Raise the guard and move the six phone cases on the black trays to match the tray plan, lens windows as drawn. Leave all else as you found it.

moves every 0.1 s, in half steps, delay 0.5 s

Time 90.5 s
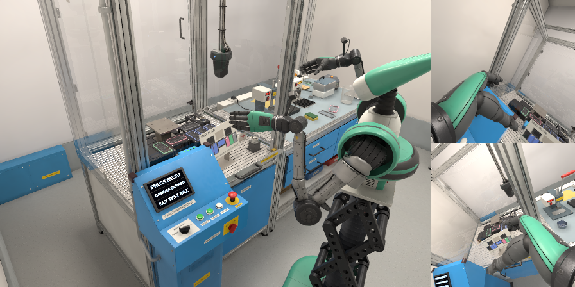C530 R619616629417544466465505594096t515488623i521606624m504606625r487607622l472604602e710668630 L531629521463540584593525528096t515512623i521394624m504394625r487393622l472396602e587698464

hold
R490510499503500500500t500506501i500494501m500494500r500494500l500496502
R474528499507500498500t500511501i500489501m500488500r500488500l500491504
R453552499510502495500t500511501i500488501m500488500r500488500
R438570499514502493500t500512500i500488500m500488500r500488500l500496502
R428582498518502492500t500512500i500489500m500488500r500488500l501495503
R425586498519504493500t500512500i500489500m500488500r500488500l501490503
R425586498519504493500t500512500i500489500m500488500r500488500l500485502
R426588499519504493500t500511500i500489500m500489500r500490500l500485501
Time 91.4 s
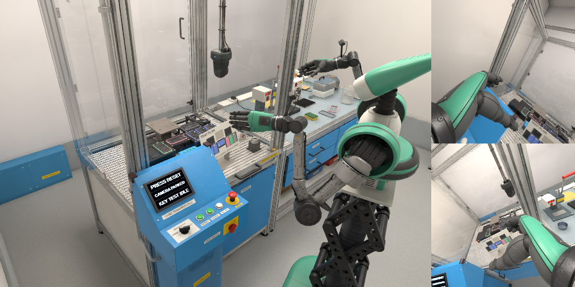C530 R612624629418548469466501594079t515499624i521593626m504594625r488594622l472596606e710670629 L531629521463540584593525528096t515512623i521394624m504394625r487393622l472396602e587698464

R430592498522504493500t500504500i500498500m500499500r500495500l500492500
R436596497524504491500t501518497i500491498m500495499r500497500l500496500
R443600495524504491500t500501500i500498500m500498500
R448602492524504491500t500506499i500494499m500496499
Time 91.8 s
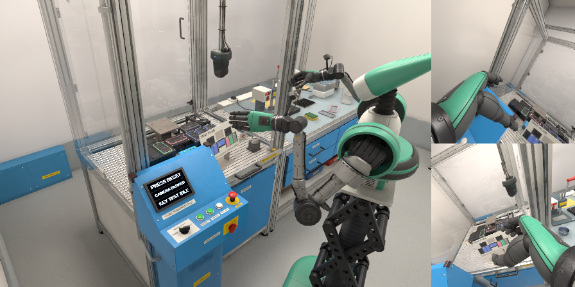C530 R599639629420555476467492594053t515513624i521580626m504581625r488581622l473585609e711670628 L531629521463540584593525528096t515512623i521394624m504394625r487393622l472396602e587698464

R454606489526504491500t499494501i500502501m500499500
R461608487528504490500
R466612487529504488500e476548473
R472612486529504488500i500501500e480544472
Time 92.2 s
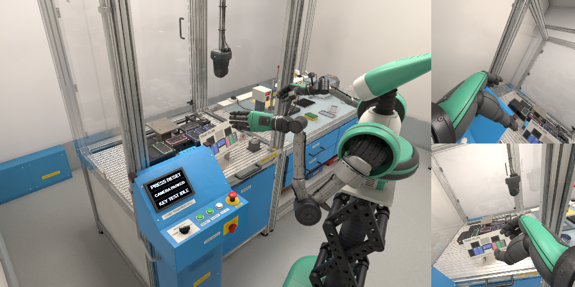C530 R585662628423563489468478592033t515524624i521572625m504574625r488574622l473576609e706672629 L531629521463540584593525528096t515512623i521394624m504394625r487393622l472396602e587698464

R476612485529504488500e481544467
R480612483529504488500e482546463
R485614484529504488500e483544461
R488616484529504488500e483542459
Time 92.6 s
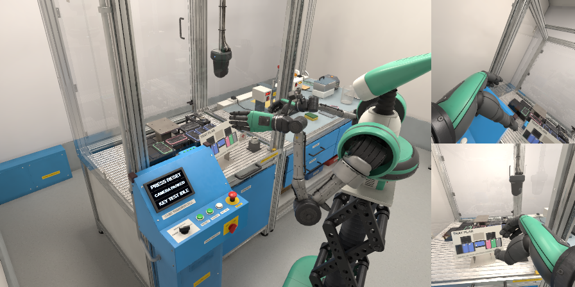C530 R577684626428570504468462587037t515521624i521573626m504573625r488574622l472576609e700682624 L531629521463540584593525528096t515512623i521394624m504394625r487393622l472396602e587698464

R489614482530504489500e480538459
R492614482530504489500e477536459
R493616483532504488500e473536458
R493614483530504487500e467534455
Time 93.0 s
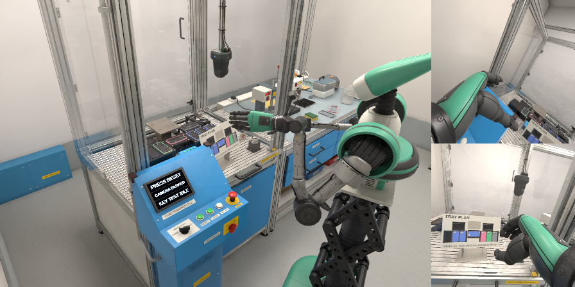C530 R573708623435573520466448579038t515520624i521573626m504573625r488574622l472576609e696692617 L531629521463540584593525528096t515512623i521394624m504394625r487393622l472396602e587698464

R490614484529504488500e459530453
R490614484529504488500e450526451
R487614491528504490500e440522450
R482612503525504490500e424516447
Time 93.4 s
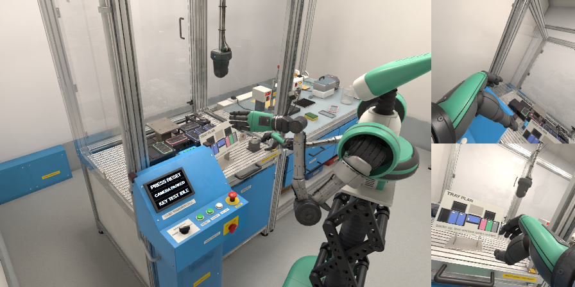C530 R571731620441572538464435567038t515520624i521573626m504573625r488574622l472576609e692699608 L531629521463540584593525528096t515512623i521394624m504394625r487393622l472396602e587698464

R473598519518502492500
R468576533510502495500
R471556539
R474542536
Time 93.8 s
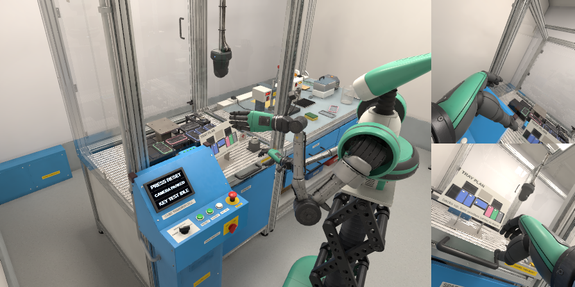C530 R569752618447567552460426555038t515520624i521573626m504573625r488574622l472576609e681705598 L531629521463540584593525528096t515512623i521394624m504394625r487393622l472396602e587698464

R483526525
hold
R502504504
hold
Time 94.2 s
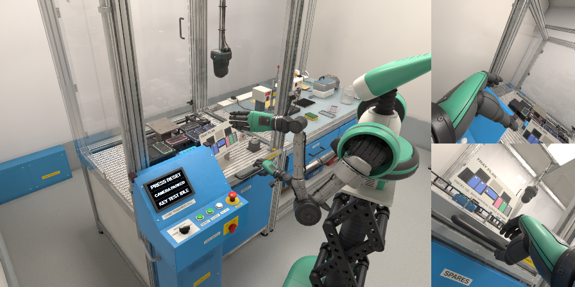C530 R562770624450564558459423549038t515520624i521573626m504573625r488574622l472576609e664704589 L531629521463540584593525528096t515512623i521394624m504394625r487393622l472396602e587698464

hold
hold
Rt500501500i500499500r500499500
R501498498t500505500i500494500m500496500r500495500l500495500
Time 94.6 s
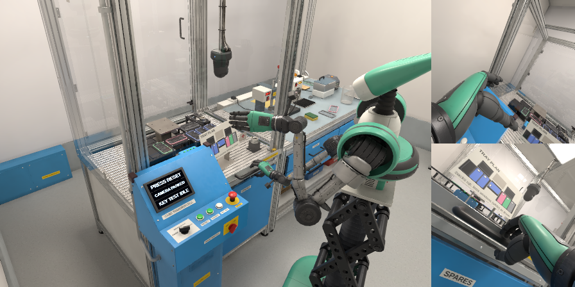C530 R560772626450564558458423549038t515520624i521573626m504573625r488574622l472576609e656702586 L531629521463540584593525528096t515512623i521394624m504394625r487393622l472396602e587698464

Rr500495500
R501498498t500505500i500494500m500496500r500495500l500495500
Rt500504500i500494500m500496500r500495500l500495500
Rt500504500i500494500m500496500r500495500l500495500
Rt500504500i500494500m500496500r500495500l500495500
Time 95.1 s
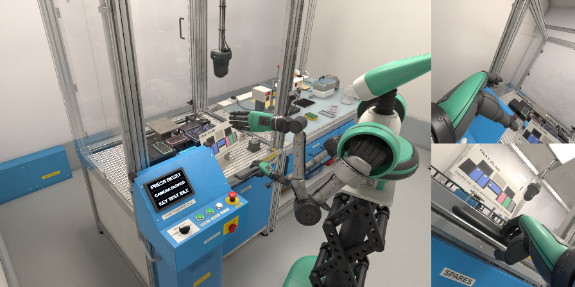C530 R560772626450564558458423549032t515523624i521570626m504571625r488571622l472573609e657702586 L531629521463540584593525528096t515512623i521394624m504394625r487393622l472396602e587698464

Rt500504500i500494500m500496500r500495500l500495500
Rt500504500i500494500m500496500r500495500l500495500
Rt500504500i500494500m500496500r500495500l500495500
Rt500504500i500494499m500496500r500494500l500495500
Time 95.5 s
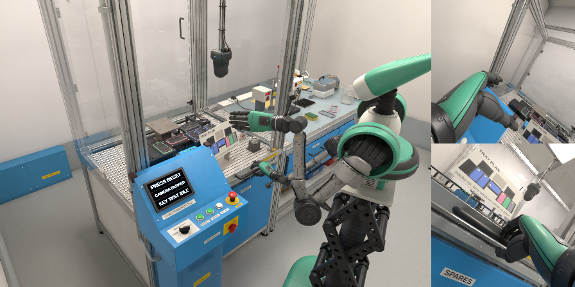C530 R560772626450564558458423549021t515528624i521562626m504566625r488565622l472567609e657703586 L531629521463540584593525528096t515512623i521394624m504394625r487393622l472396602e587698464

Rt500505500i500494499m500496500r500494500l500495500
Rt500505500i500496500m500496500r500494500l500495500
Rt500505500m500496500r500495500l500499500
Rt500500499i500500499m500495500
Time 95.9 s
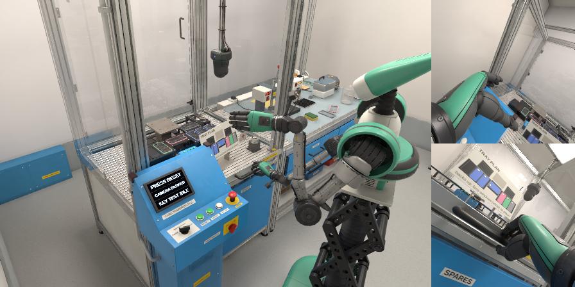C530 R560772626450564558458423549011t515532624i521556626m504561625r488559622l472562609e657703586 L531629521463540584593525528096t515512623i521394624m504394625r487393622l472396602e587698464

Rt500500499m500495500
Rm500495500
Rt502518495i499487496m500498499r500496499l501498500
Rt504533487i498480492m500496497l501498499
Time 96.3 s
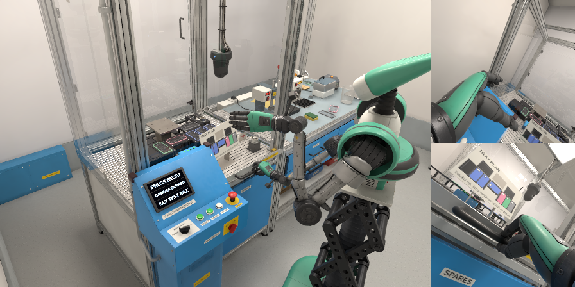C530 R560772626450564558458423549005t515535625i521553627m504556625r488552622l472557610e657703586 L531629521463540584593525528096t515512623i521394624m504394625r487393622l472396602e587698464

R503498497t506542478i497475488m501494495l501497499
R501476498t505539479r501494497l500497499
R500448497m500497498r502493497
R500410497m500498499
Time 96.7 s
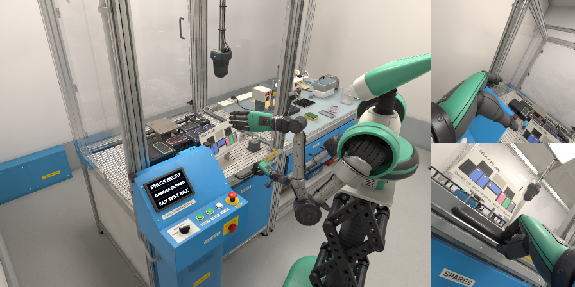C530 R560772626450564558458423549000t515536624i522551626m504551624r487550622l473557610e657702586 L531629521463540584593525528096t515512623i521394624m504394625r487393622l472396602e587698464

R501382496i497478489m500499499r501495498
R501360493
R501362493e548490545
R499370492e535488539
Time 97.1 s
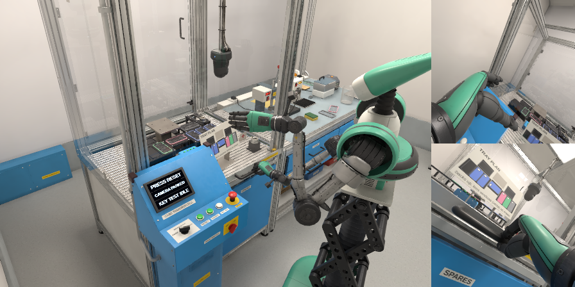C530 R560767626451565558458424549000t515537624i521550625m505547621r488548622l472556609e662704589 L530630521464540584593525528096t515512623i521394624m504394625r487393622l472396602e587698464

R499378492r502494497e523488531
R499378492e517488526
R499372492e510486525
R498370490e503486524
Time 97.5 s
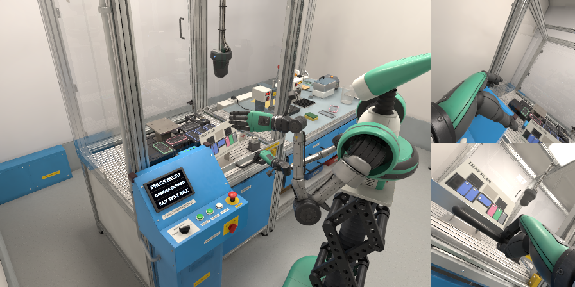C530 R560742627451564559458424549000t515538624i522550625m505547621r487548622l472557609e675703599 L531629521464540584593525528096t515512623i521394624m504394625r487393622l472396602e587698464

R498372490e494486522
R498374490e489484519
R498372490e481482518
R496370489e474480517
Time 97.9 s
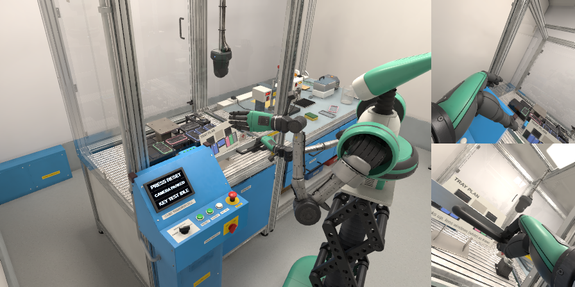C530 R561722627451565558458424549000t515537624i522550625m505547621r488548622l472556609e679700605 L531629521464540584593525528096t515512623i521394624m504394625r487393622l472396602e587698464

R498370487e467480516
R496370489499500502500i497479490m500499500l502497499e463478515
R496370489e457476513
R498370487e450472512
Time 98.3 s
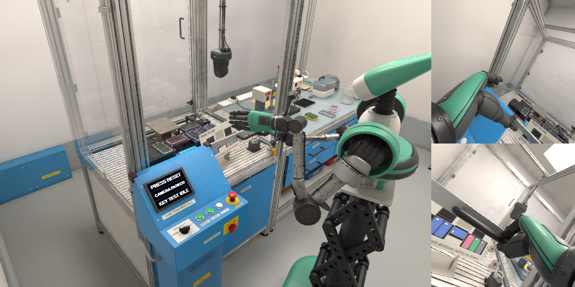C530 R561695627451565559458424549000t515537624i522550625m505547621r488548622l472556609e678697610 L531629521463540584593525528096t515512623i521394624m504394625r487393622l472396602e587698464

R498368487e445468511
R498370487e441464510
R498370487e438458507
R498368487e435452507
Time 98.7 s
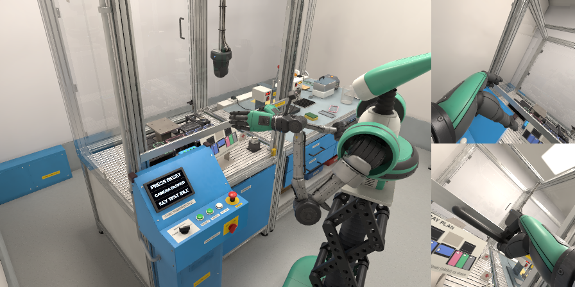C530 R561672627451565558458424549000t515537624i521550626m505547622r488548622l473556609e672692613 L531629521463540584593525528096t515512623i521394624m504394625r487393622l472396602e587698464

R498370487499500502500e432446505
R498368487e434440503
R496370486e433434500
R498368487e438428499
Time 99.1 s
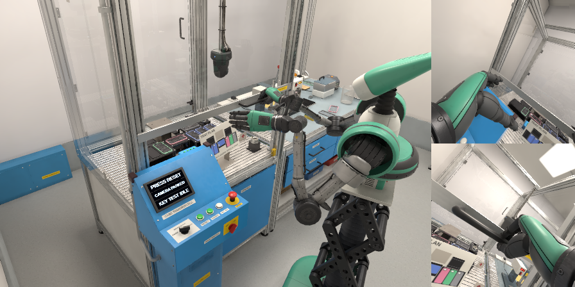C530 R561651627451565559458424549000t515537624i521550626m505547622r488548622l473556609e661685616 L531629521463540584593525528096t515512623i521394624m504394625r487393622l472396602e587698464

R498370487e440424496
R498370487497500503500e444420491
R498370487e450412491
R498370487e457406489
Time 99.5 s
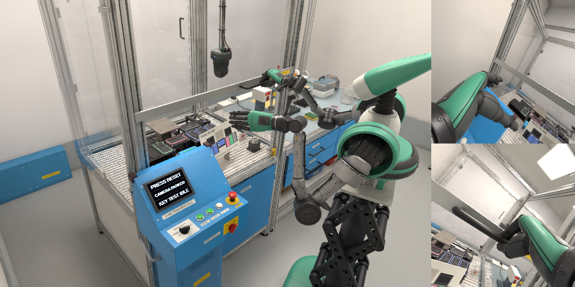C530 R561627627451565559457424549000t515537624i521550626m505547622r488548622l473556609e649674617 L531629521463540584593525528096t515512623i521394624m504394625r487393622l472396602e587698464

R498368487
R498368487
R499370486e488390492
R499372486e504382495 Le502500501
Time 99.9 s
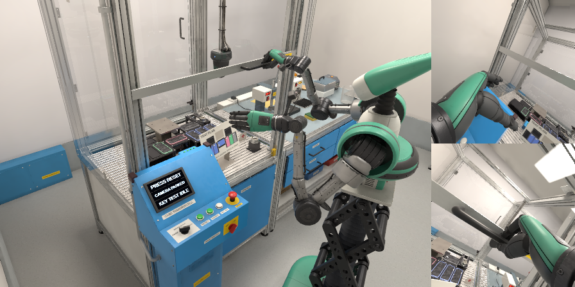C530 R561603627451565558458424549000t514537624i521550626m505547622r488548622l473556609e639658616 L531629521463540584593525528096t515512623i521394624m504394625r487393622l472396602e587698464

R501372487e513372488
R501372487e518382479
R501378487499498504500e515394468
R501400487e509418463
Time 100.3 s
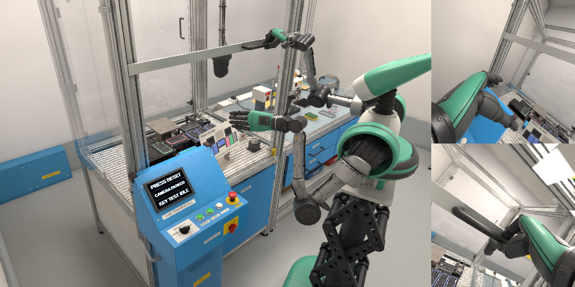C530 R561579627451565558457424549000t514537624i521550626m505547622r488548622l473556609e633638613 L531629521463540584593525528096t515512623i521394624m504394625r487393622l472396602e587698464

R502426489t506539479i498480490l500498499e506444466
R499462489m500498498r501494496e503472479
Re501490490
hold
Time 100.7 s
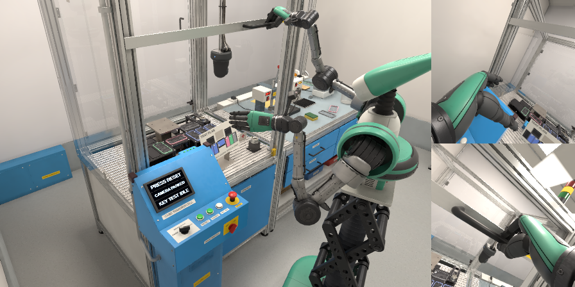C530 R561556627451565558457424549000t514537624i521550625m505547622r488547622l473556609e636615610 L531629521463540584593525528096t515512623i521394624m504394625r487393622l472396602e587698464

hold
R501498490t505529486i499485493m500499499r500496498
Rt501510497i500495498m500499500r500499499l500499500
R501496490t500499500i501500500m500501500r501500500l500501500
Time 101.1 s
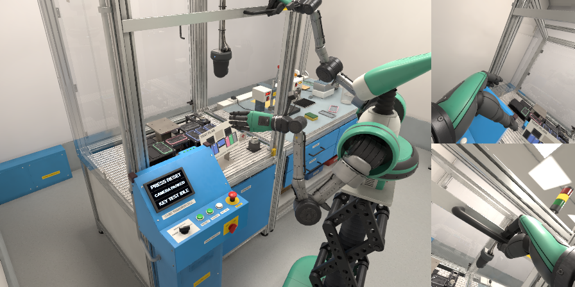C530 R561547627451565558458424549000t514538624i521550625m505547621r488548621l472557609e636607606 L531629521463540584593525528096t515512623i521394624m504394625r487393622l472396602e588698464

R502496489t500498500i501500500m500501500r500501500l500501500
Rt500498500i500501500m500502500r500501500l500502500
R502498486t500498500m500502500r500502499l500502500
R503498487t500495500i500506499m500506500r501506499l499505500
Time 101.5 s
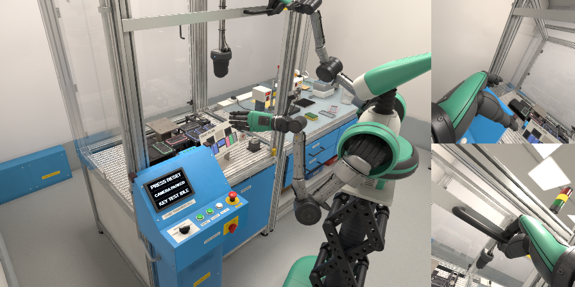C530 R561548627450564558458423548000t514538624i520551625m505548621r488549621l472558609e636607606 L531629521463540584593525528096t515512623i521394624m504394625r487393622l472396602e588698464

R503496487t501490500i500514499m500515501r500519501l499509500
R505494486t501485500i500522498m500522502r500522499l500512500
R508492485t501483500i500521499m500527501r500522498l500515500
R516488479t500482500i500517500m499521501r500517499l500518500
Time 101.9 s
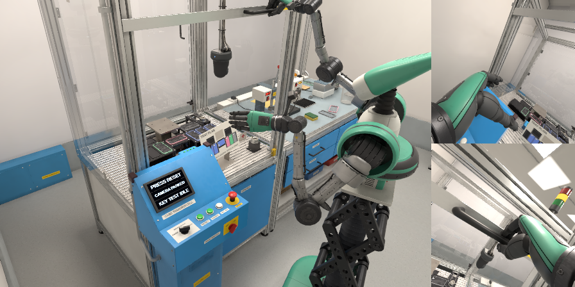C530 R561548626450565558458424549003t514535624i521554626m505551622r488553622l472561609e636607606 L531629521463540584593525528096t515512623i521394624m504394625r487393622l472396602e588698464

R530484468t500482500i500515501m499516501r499515500l501517499
R557496456498492496500t500483500i500515501m500513501r499514501l501515497e520494517
R580516453499484492500t500490500l501507498e533506542
R589548474499476486500t500496500l500504499
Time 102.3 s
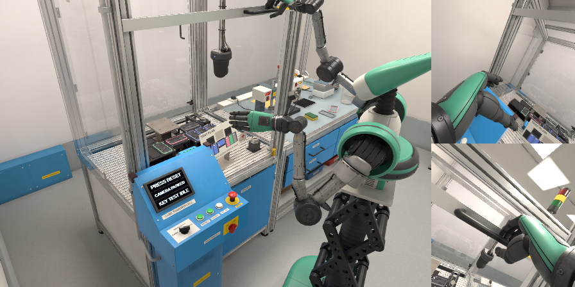C530 R563546623450564558458423549045t515518624i521577624m505578624r488578621l472577610e636607605 L531629520463540584593525528096t515512623i521394624m504394625r487393622l472396602e588698464

R581574499500470484500m500501500
R567592521502468483500
R556600533503468481500
R549602538503468481500
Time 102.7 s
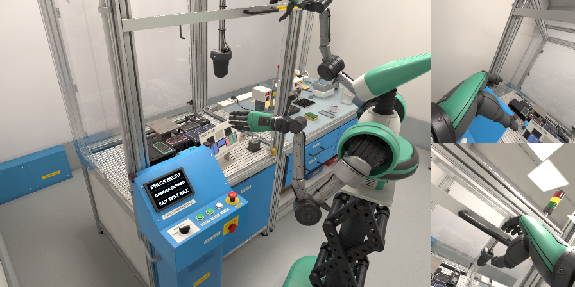C530 R572546616449565556454424546079t515500624i521593626m504593625r487593622l473594607e640606609 L531630521464540584593525528096t515512623i521394624m504394625r487393622l472396602e587698464

R549602538503470481500e552592553
R549600538504470483500e577588554
R552600538503470484500e603580553
R552600538503468484500e602584538
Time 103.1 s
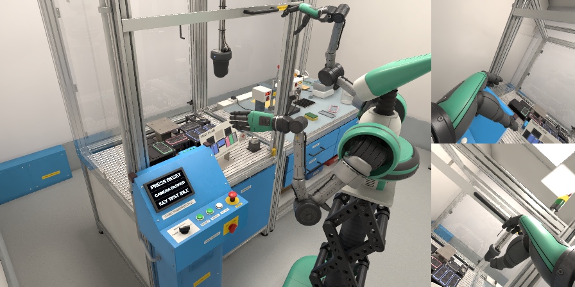C530 R588566618445570545436430531080t515499624i521594626m504594625r487595622l473594607e646622623 L531629521464540584593525528096t515512623i521394624m504394625r487393622l472396602e587698464

R551600539504468483500e586584520
R547602538504468483500
R545602537503468481500 L498500499
R545600537502470483500
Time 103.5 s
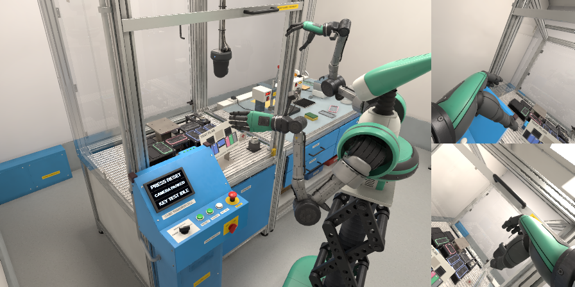C530 R598587626444575536424437514080t515499624i521594626m504594625r487595622l473594607e661640633 L531629521464540584593525528096t515512623i521394624m504394625r487393622l472396602e587698464

R544592535503472484500
R536574529503476487500
R525554520501482490500
R512528511
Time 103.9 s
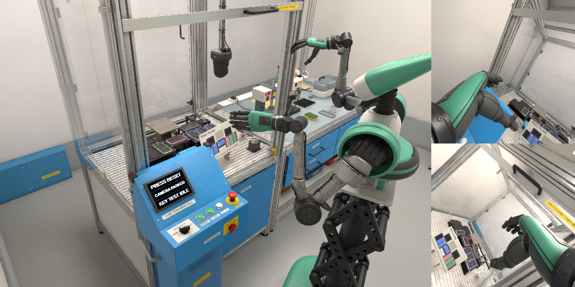C530 R607606632446580527417445496080t515499624i521594626m504594625r487595622l473594607e677659635 L531629521464540584593525528096t515512623i521394624m504394625r487393622l472396602e587698464

R505510504501498496500
R500500500
hold
R500500500
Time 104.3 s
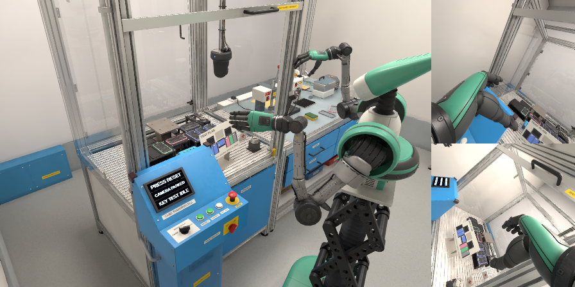C530 R615622638449584519415452480080t515499624i521594626m504594625r487595622l473594607e684671632 L531629521463540584593525528096t515512623i521394624m504394625r487393622l472396602e587698464

Rt500499500i499502500m500494499r500499500
Rt500495500i497506500m500473491r500483498l500494502
Rt500491499i495509499m501459474r501455480l503468500
Rt500491499i495508498m502460460r503450456l506447479
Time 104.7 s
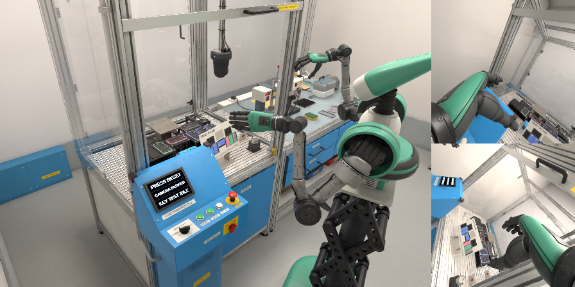C530 R615623638450584520414453479080t515499624i521594626m504594625r487595622l473594607e684671631 L531629521463540584593525528096t515512623i521394624m504394625r487393622l472396602e587698464

Rt500494499i497504499m500477462r502469451l505455455
Rm500492480r502490470l502481458
Rm501498493r500499491l501499477
Ri500501500m501500495r500500498l500503492
Rm501500496r500500498l500501496 B500500501
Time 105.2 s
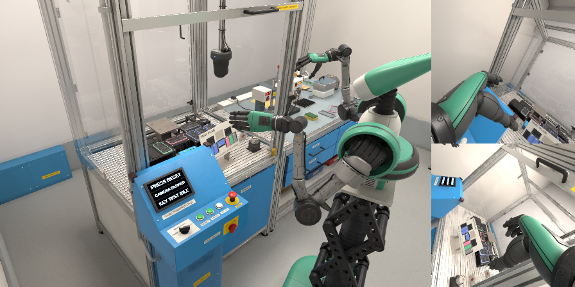C530 R615623639450584520414453480072t515491624i517604625m505552599r488549600l477557606e684672631 L531629521463540584593525528096t515512623i521394624m504394625r487393622l472396602e587698464

Rl500501497 B503499507
Rr500500498 B508496518
Rr500500498 B514493532
B519491544
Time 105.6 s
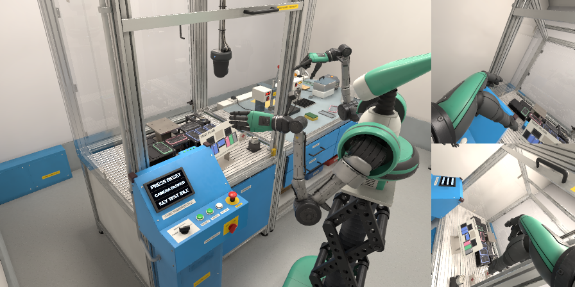C530 R615623639450584520414453480071t515488623i515605624m506543577r490540570l479539563e684672631 L531629521463540584593525528096t515512623i521394624m504394625r487393622l472396602e587698464

Rr500500499 B524490556
B528488565
B531487573
B533486578
